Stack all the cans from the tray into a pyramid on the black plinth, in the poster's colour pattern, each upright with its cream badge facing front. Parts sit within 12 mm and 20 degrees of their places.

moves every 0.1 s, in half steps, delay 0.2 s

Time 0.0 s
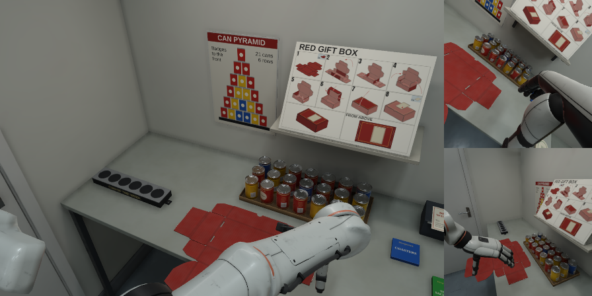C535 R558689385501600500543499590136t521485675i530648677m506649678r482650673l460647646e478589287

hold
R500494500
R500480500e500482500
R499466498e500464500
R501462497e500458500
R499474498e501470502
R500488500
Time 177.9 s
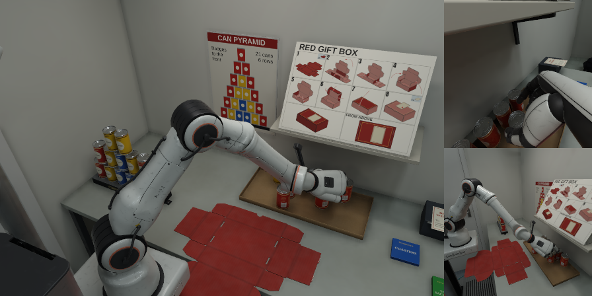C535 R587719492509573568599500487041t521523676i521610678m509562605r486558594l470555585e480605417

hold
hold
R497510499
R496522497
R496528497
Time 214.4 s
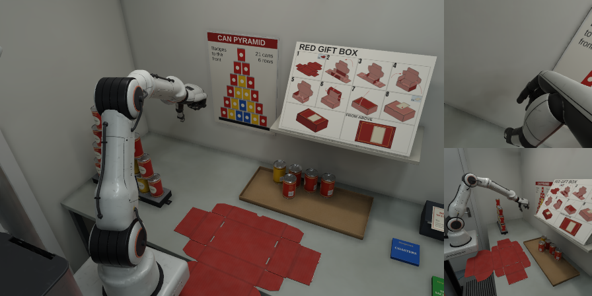C535 R455685582489593534551476582043t521522677i521611678m509562606r486557594l470555585e433594437

R578532479495538489500
R596538468492544488500
R603544456491546486500
R602544445490546487500
R601544437490544489500
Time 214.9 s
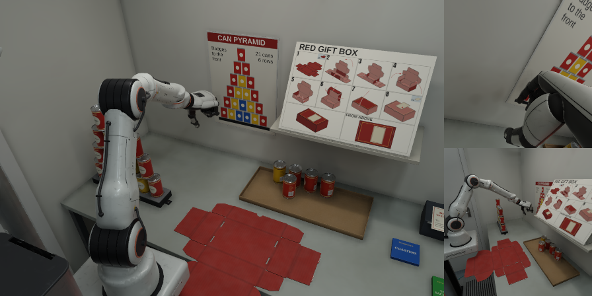C535 R475694577507595530573474564043t521522677i521611678m509562606r486557594l470555585e434597442

R599540433491540491500
R601542428490536494500
R601540428490532494500
R603540427490528494500
R604538429491526495500
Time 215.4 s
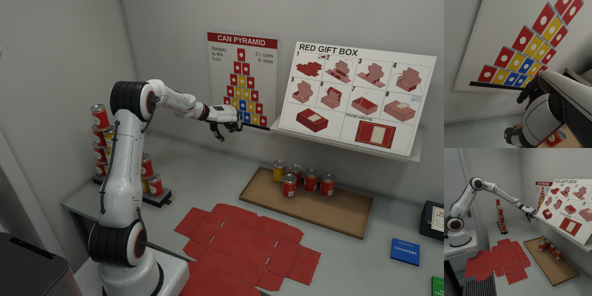C535 R503705561523596517590472534043t521522677i521611678m509562606r486557594l470555585e439602447

R602536430495520498500
R604534429496514497500
R599530433
R591528444
R570520456
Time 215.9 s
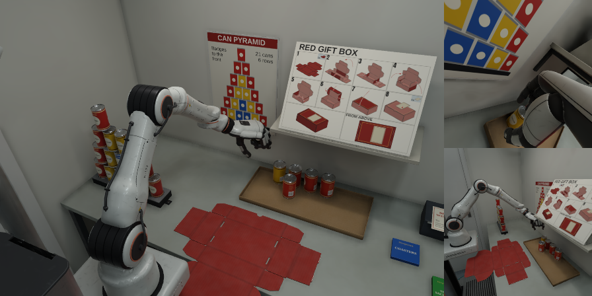C535 R531716542528596506594471517043t521522677i521611678m509562606r486557594l470555585e450606448

R544512472
R520504486
hold
R499498498
hold
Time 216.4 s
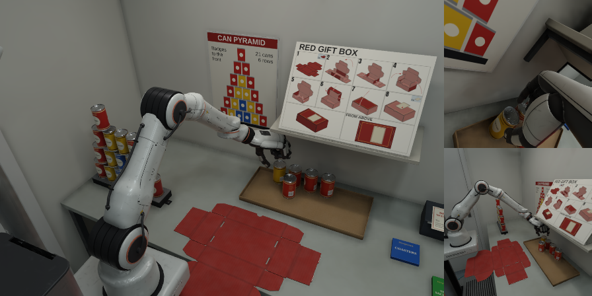C535 R548721533529596506594471517043t521522677i521611678m509562606r486557594l470555585e458608446

hold
hold
hold
R497498499
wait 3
R504506500
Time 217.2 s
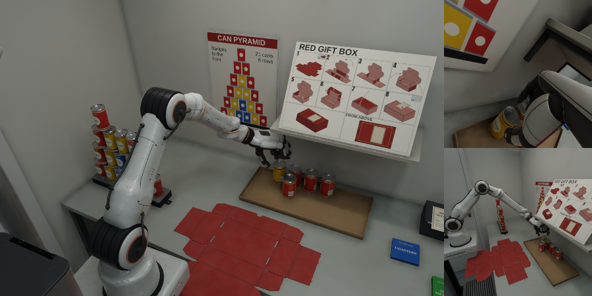C535 R547721533529595506594470517043t521522677i521611678m509562606r486557594l470555585e457608446

R509514500498500501500
R510518498
R507518497
R504520498
R501526497t500504500i500497500
R499530498t500510500i500492500
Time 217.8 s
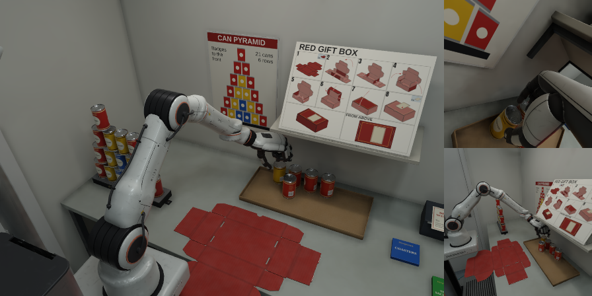C535 R549724533529596505594471517043t521522677i521611678m509562606r486557594l470555585e459610448

R499530498t500513500i500488500
R499518498t500501500i500499500
Rt501508499i501492499m500500498r500500498l500500498
Rt502520495i503479495m500500495r500500496l501500496
Rt503532492i504468492r500500496
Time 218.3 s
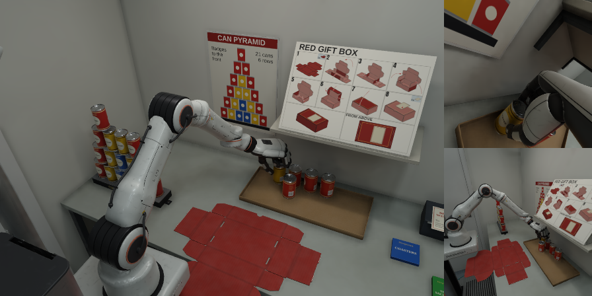C535 R550732533529596505594471517031t521531677i521604678m509562606r486558594l470555585e461614451

Ri504470492m500500495r500500496l501501496
Rt503532492i504469492m500500495r500500496l501501496
Rt503532491r500501496
Rm500500496r500501496l500501497
R499496498m500500496r500501496l500501497
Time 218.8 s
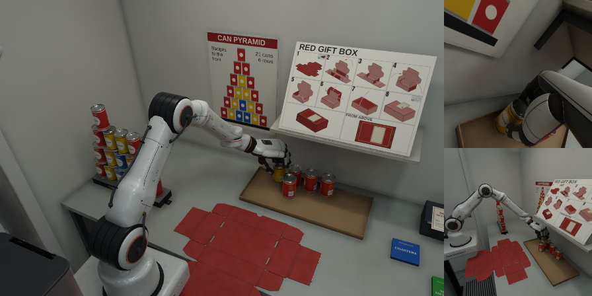C535 R549732533529596505594471517028t521532677i522602678m509562598r486557588l470556579e461614451

R496484500
R487470500m500500496r500501496l500501497
R463452497500496500500
R438440491500492500500m500501497r499502497l500501498
R413440488500484500500
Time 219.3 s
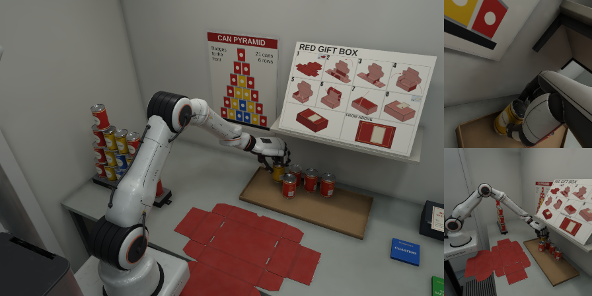C535 R548729533529596505594471517028t521532676i522602678m509562592r486558582l470558574e460612450

R395450483500478500500m500502499r499502499l500501499
R386450483500474500500
R388442487499472503500
R391436489497472504500
R393432493499472503500
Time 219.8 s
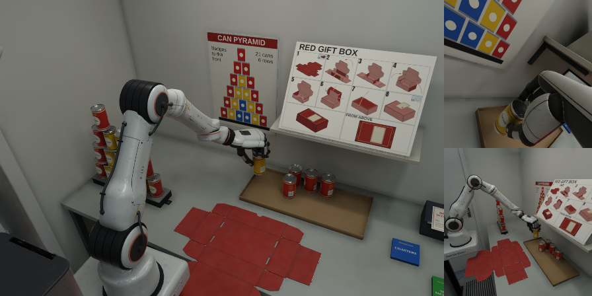C535 R524715530529595510590469532029t521532676i522602678m509564589r485561580l469559572e446597437

R395430497499470503500
R395428498499468503500
R395426503499468503500
R397424507499466503500
R398422508497466504500
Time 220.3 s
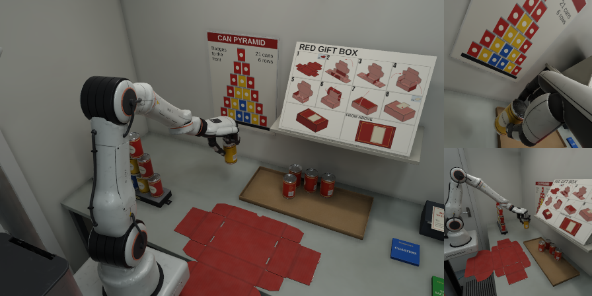C535 R495697530526595517578469555029t521532676i522602678m509564589r485561580l469560572e433585416

R398422508497466504500
R400424509499466503500
R400426508499464503500
R397426507500462504500
R394428506502462504500
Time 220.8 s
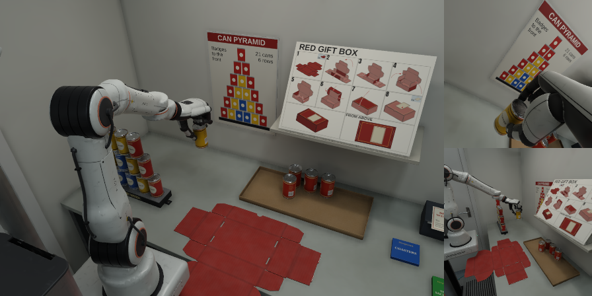C535 R467677532520595523558470576029t521532676i522602678m509564589r485561580l469560572e427581397

R393430504501462502500
R393434502499462503500
R388436502500462504500t505532491i503470492
R385442501500460504500
R382452498499458503500
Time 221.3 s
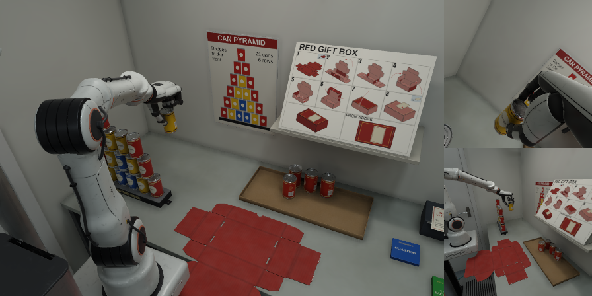C535 R439659534511595528529470591029t521532676i522602678m509564589r485561580l469560572e426581384

R381462496499456503500
R379480493502456504500
R383496491503460505500
R401504491500466504500t502533491
R426506493500474504500
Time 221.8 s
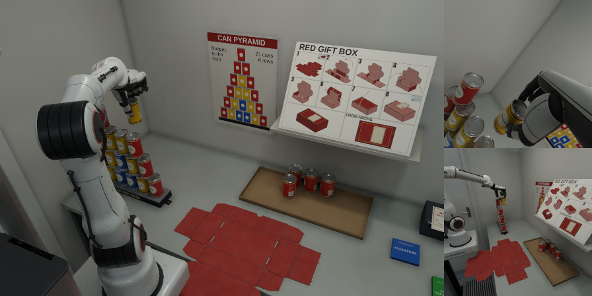C535 R406648533500595530493470595029t523532677i522601677m509564589r485561580l469560572e427581382

R456506496500484504500
R480508496500492504500
hold
R499500498
hold
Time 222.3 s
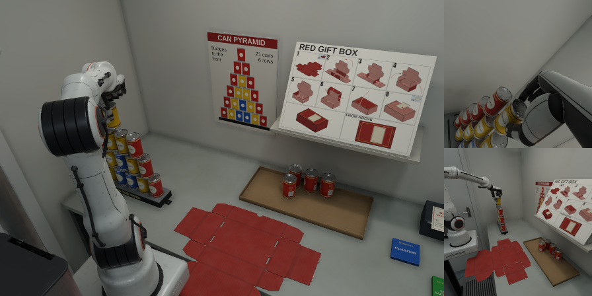C535 R389650532494596529475471592029t523532677i522601677m509564589r485561580l469560572e427581385

hold
hold
hold
R504496498
hold
hold
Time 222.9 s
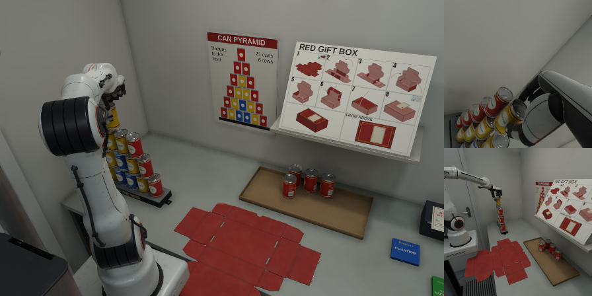C535 R389651532493595529475470592029t523532677i522601677m509564589r485561580l469560572e427581385

hold
R500506500499500498500
R496516502497500495500
R498520501
R500518500t501533491
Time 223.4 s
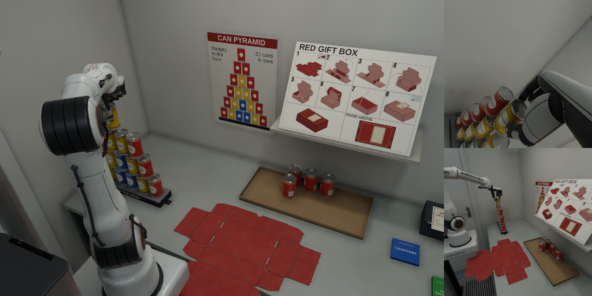C535 R389652532494596528474471592029t523532677i522601677m509564589r485561580l469560572e427581385

R503512496
R501508497t501525494i502477495
R501504497t502508499i501492499
R501502497t501499500i501500500
R503502496t501499500i500501500
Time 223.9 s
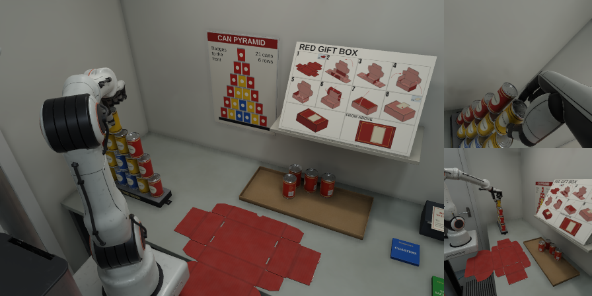C535 R388657533495596528474472592030t521532677i521602678m509564589r485561580l469560572e427581387

Rt501498500i500501500
Rt501498500i500501500
Rt500493500i500505500m500499502r500499502l500499502
Rt499491500i500509500m500499508r501496505
Rt499493500i500508500m500497510r500497509l501497507
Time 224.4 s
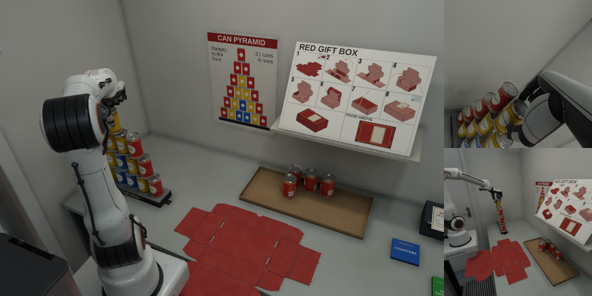C535 R388657532495596528474472592034t523529677i522605678m509564589r485561580l469560572e427581387

Ri500502500m500498510r500499506l502496506
R502496499m499500508r500500504l501498507
R502482499r500500503l501500505
R504466498r500500503
R509454496m500500501r500500503l501500503
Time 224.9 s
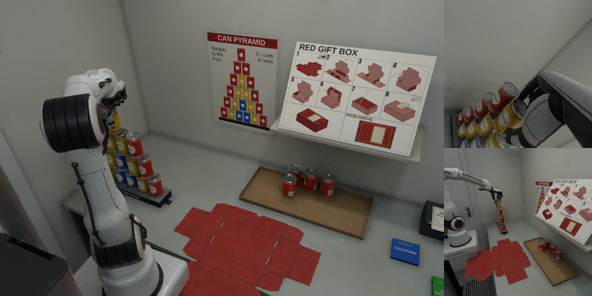C535 R388657532495596528474472592045t522521677i522612678m509561603r486557589l469555581e427581387

R518454491500502500500t500501500r500500503
R546466480500512500500
R577484470500524500500
R601504461500536500500
R610520457500542500500
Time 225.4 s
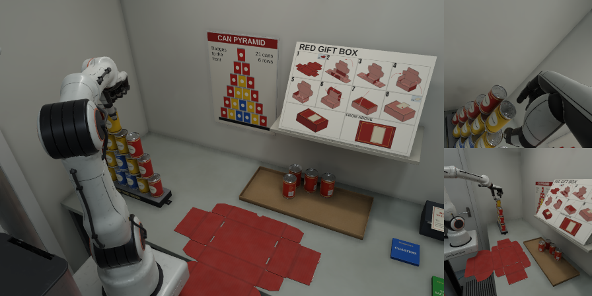C535 R395647530496596528480472594044t522521677i522612678m509562605r486557593l470555585e427581382

R615534457499546498500
R611542459499548498500
R612550461498550496500
R614554460498550496500
R614560460498550496500
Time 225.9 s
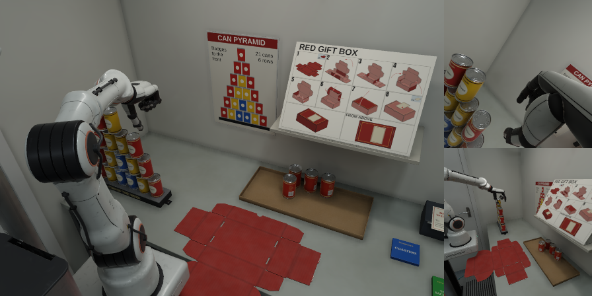C535 R422653520504596528515471595044t522521677i522612678m509562605r486557593l470555585e428584368

R610564461498548496500
R608564462500548496500
R608564462500550496500
R608564462498550496500
R609566464498548496500
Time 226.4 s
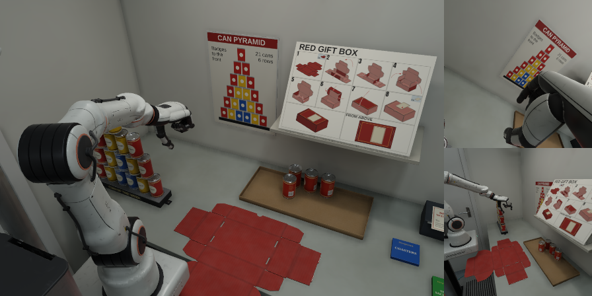C535 R455671508517596523558472576044t522521677i522612678m509562605r486557593l470555585e425584368

R611568463498548496500
R609566464500548496500
R609564464500548496500
R609566464500548496500
R611566463498548496500
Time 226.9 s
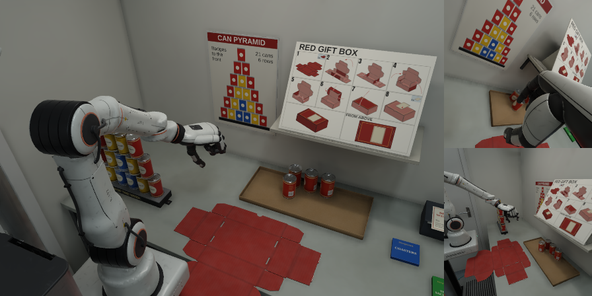C535 R482687499524596514584473548044t522521677i522612678m509562605r486557593l470555585e424581384

R609566464498546496500
R610566466500544496500
R606566468500542496500
R592556474500536496500
R582546486498528496500
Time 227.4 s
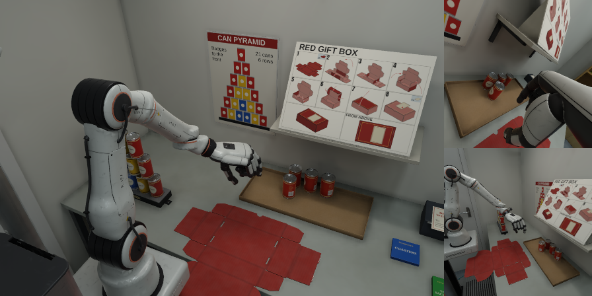C535 R515707489527596502596473505044t522521677i522612678m509562605r486557593l470555585e434583409

R579538513498520496500
R582532543500514496500
R579526564501508497500
R575520575501504497500
R567516577501502497500
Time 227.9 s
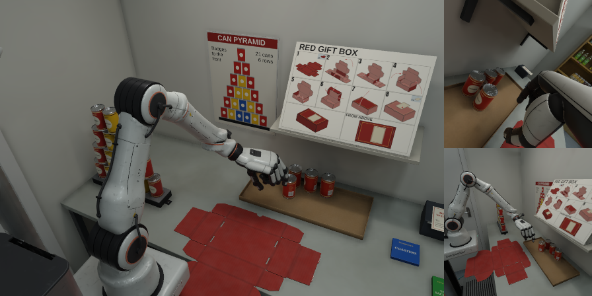C535 R536717490528596496595472486044t522521677i522612678m509562605r486557593l470555585e449593429

R556512567
R538506548
R521504530
R509500514
R502500504
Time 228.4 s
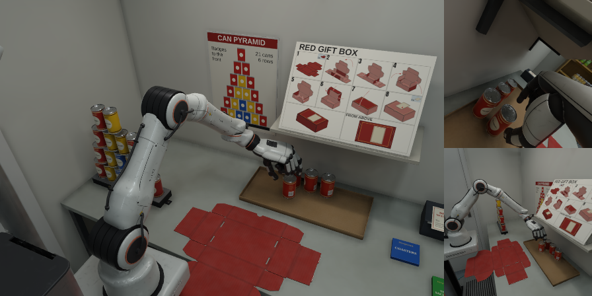C535 R554721509528596495594472483044t522521677i522612678m509562605r486557593l470555585e459606443

hold
hold
hold
hold
R497498499
hold
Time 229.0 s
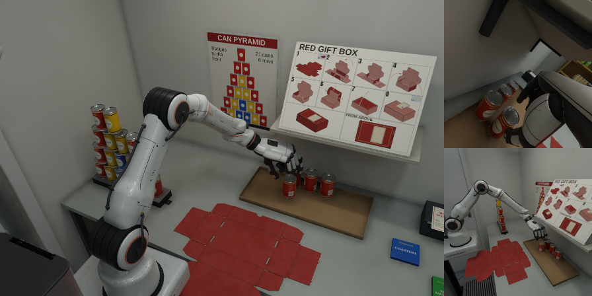C535 R554721510529596495594471483044t522521677i522612678m509562605r486557593l470555585e460607444

hold
hold
R503506496500498500500
R506514495500496500500
R508518494500496500500
R506516495500496500500
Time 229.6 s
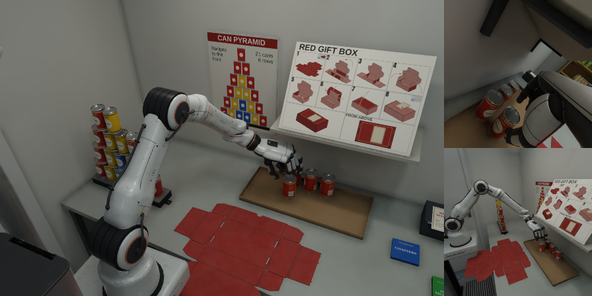C535 R554722510529596496594471484044t522521677i522612678m509562605r486557593l470555585e460607444

R503520496
R501526497t500503500i500497500
R499530498t500509500i500492500
R499528498t500512500i500488500
R500516500t500501500i500497500
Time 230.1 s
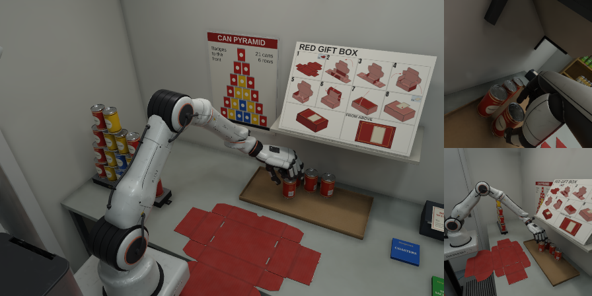C535 R556729510529596496595471486042t522523677i522610678m509562605r486557593l470555585e462610446

Rt500506499i500493499m500500499r500500499l500500498
Rt501518496i502482496m500500496r500500496l500500496
Rt502530492i503471492m500500495l501500496
Rt503530492i504471492m500500495r500500496l501501496
R499498498t503532492i504469492m500500496r500500496l501501496
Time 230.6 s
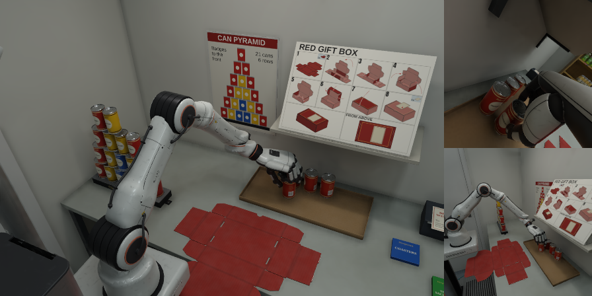C535 R556732510529596496595471486030t521531676i522602678m509562603r486557592l470555583e463612447

Ri504470492m500500496r500501496
Rm500500496r500501496l501501497
R497496499m500500496r500501496l500501497
R494484501499498498500m500500496r500501496l500501497
R486468502499496498500m501500496r499501496l500501497
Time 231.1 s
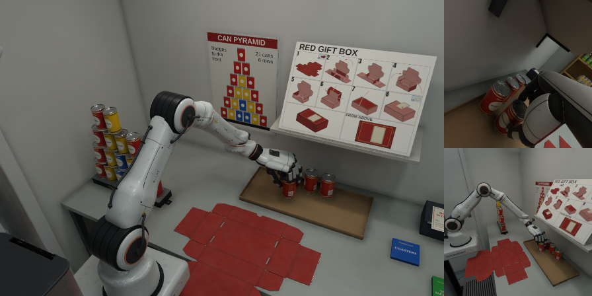C535 R556732510529596496595471486028t521532676i522601677m509562596r486558585l470557577e463612447

R469450504500492500500
R449444504500488500500m500502497r499502498l500501498
R430460506500480500500
R414480510500474500500
R397478511500468500500
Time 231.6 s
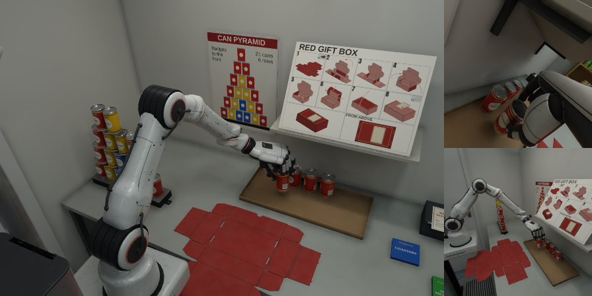C535 R547722511530595498595470494029t521532676i522601677m509563590r486560580l469559573e457605443

R385460514501462502500
R382442518499460503500
R390430519499462503500
R395422521499462503500
R397416520499460503500
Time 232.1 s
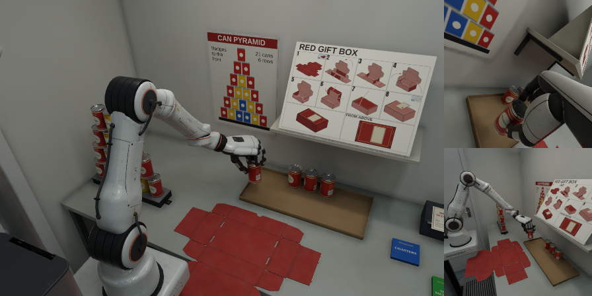C535 R518712516530595508592469525029t521532676i522601677m509564589r485560580l469559572e443592430

R398412519500462504500
R400410518500462504500
R402410517499462503500
R401408516501460502500
R400410514500460504500
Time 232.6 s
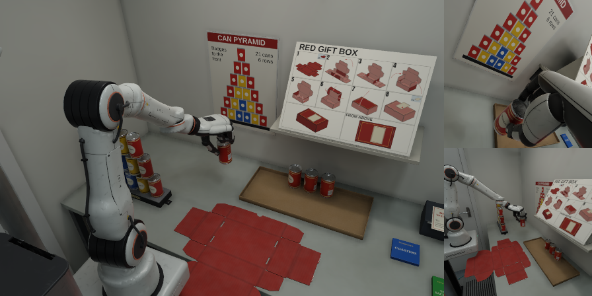C535 R493692521526595516579470553029t521532676i522601677m509564589r485560580l469559572e430583407

R401410511500460504500
R397410511500460504500
R395414507499460503500
R394420506501458502500
R390424506502456504500
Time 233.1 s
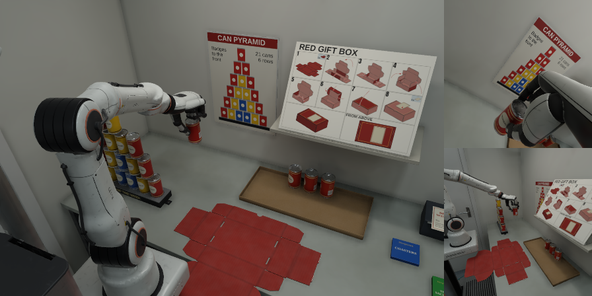C535 R465668525518595524555470578029t522532676i522601677m509564589r485560580l469559572e425581386

R385434504500454504500
R381446501500452504500
R375468497500452504500
R371488494500450504500
R379502493500454504500
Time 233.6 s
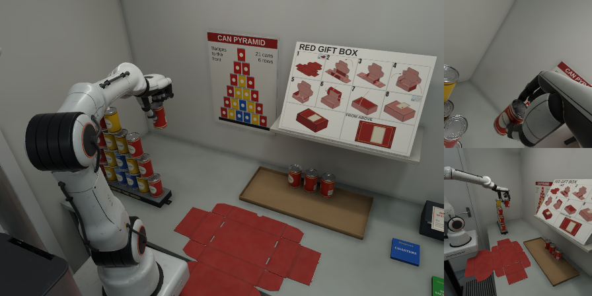C535 R431650526507595529516470594029t522532676i522601677m509564589r485560580l469559572e426583374

R395504492500460504500
R425504491500470504500
R455502495500482504500
R479500497500490504500
hold
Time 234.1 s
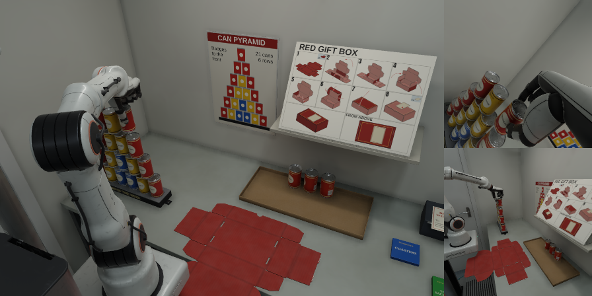C535 R404651525497596529483471594029t522532676i522601677m509564589r485560580l469559572e428583374

hold
Rt504532491i503471492r500501499
R502498499501500502500
hold
R500502500
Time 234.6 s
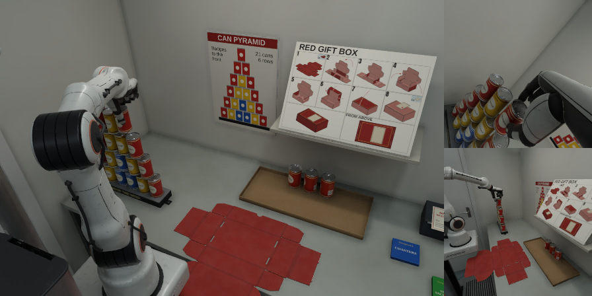C535 R402651525495596529480470593029t522532676i522601677m509564589r486560580l469559572e428582375

R499510503497500499500
R497516504
R498518501
R501516497
R503510496
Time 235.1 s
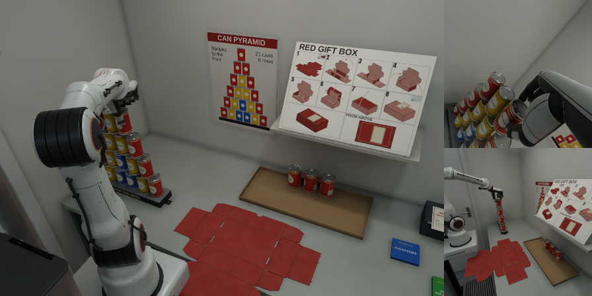C535 R401654525495596528480472594029t523532676i521601677m509564589r486561579l469559572e427582377

R502506499t501517497i502485497
R502504499t499500500i500499500
Rt500499500i500501500
Rt500498500i500501500
Rt500498500i500501500
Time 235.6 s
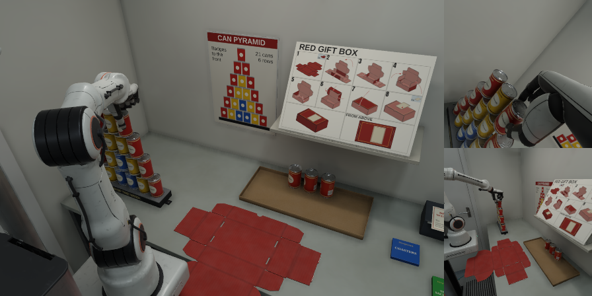C535 R401657525495596528480471594031t523531677i521603678m509564589r486561579l469559572e427582377

Rt500497500i500501500
Rt499491500i500508500m500499506r500498505l501498505
Rt499493500i500510500m500499508l500498505
Ri500507500m500500508r500498510l501498508
R504498498i500501500m500500508r500499507l501499506
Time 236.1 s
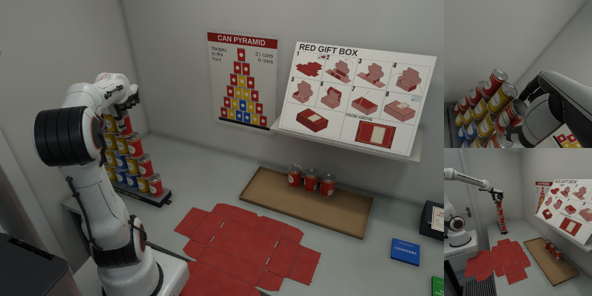C535 R401657525495596528480471594041t522524677i521609678m509563592r486559582l469558575e427582377

Ri500498500m500499507r500500505l500500504
Rm500499506r500500503l500500502
Rr500500503l500500502
Rm500500502
R501496497r500499502l501500502
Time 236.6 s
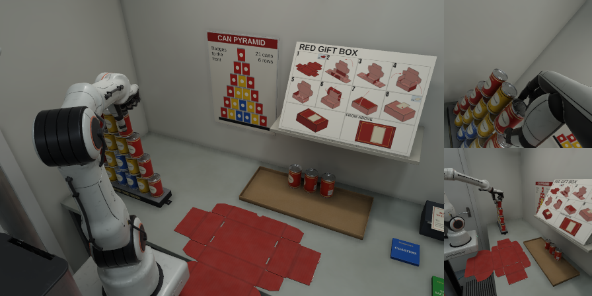C535 R401657525495596528480471594044t522521677i521612678m509562605r486558592l469556583e427582377

R501484497l501499501
R504470498
R506462499
R514462498498502501500
R541472494497508504500
R573486490495516509500
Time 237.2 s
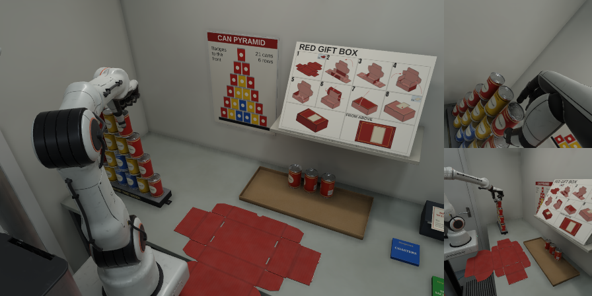C535 R402653525495596528480471594044t522521677i521612678m509562605r486557594l470555584e427582376

R602502487496522515500
R620516483497526517500
R627528478497530517500
R628534475497530517500
R624540472497528517500
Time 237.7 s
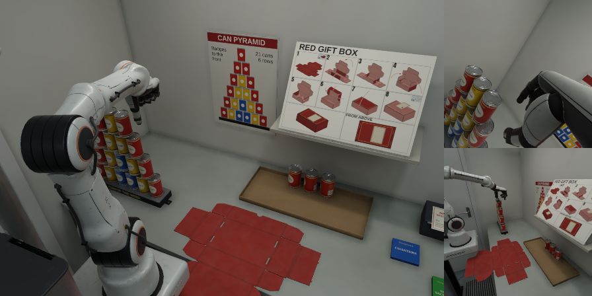C535 R422650522489596527498473596044t522521677i521612678m509562605r486557594l470555584e424583373

R623546471497530517500
R620552468498530514500
R617558467500528513500t499502500i500498500
R615560463502528514500t500506500i501495500m500500499r500500499
R615562461502528514500t500502500i500498500m499500500r499500500
